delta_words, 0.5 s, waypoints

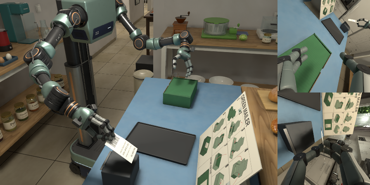R -120 546 668, 80 50 -34, 48 -86 -14, 0, tips 0 -7 145, 12 6 146, -12 6 146. L 232 562 1269, -21 59 -78, -82 -54 -19, 86, tips 0 52 145, 12 -50 147, -12 -52 147. Base. Camera 734, -1 48 88, 100 3 0

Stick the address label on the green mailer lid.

R down 1 tipaway 0t500506497i500494497m500494498 L left 1 open 1t500500500i500500500m500500500 B500500500
